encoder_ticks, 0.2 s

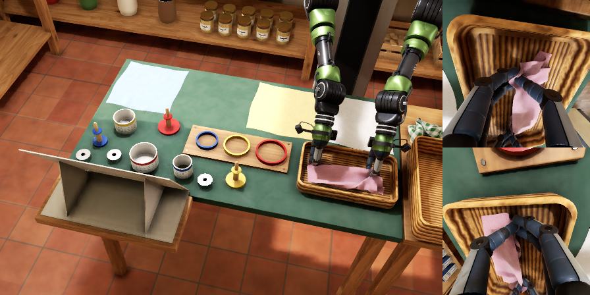R joints -13 22 51 -24 -26 -149, 671 -106 32, 17 0 -98, -98 0 -17, 0, tips 0 -5 144, 12 2 146, -12 6 146. L joints -16 24 49 -29 -27 -143, 672 81 32, 17 0 -98, 98 0 17, 0, tips 0 6 144, 12 -4 147, -12 -5 147. Torso joints 816. Base. Camera 1642 -218 1187, -63 -13 -76, -22 97 1
1895,2299,2633,1773,1752,352,0,0,-5,144,12,2,146,-12,6,146,1863,2317,2606,1718,1746,421,0,0,6,144,12,-4,147,-12,-5,147,816,0,0,2048

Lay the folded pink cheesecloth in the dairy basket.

1893,2293,2638,1779,1742,346,0,0,25,123,12,-24,130,-12,-19,132,1862,2310,2612,1726,1740,414,0,0,-26,123,12,24,130,-12,22,131,816,0,0,2048
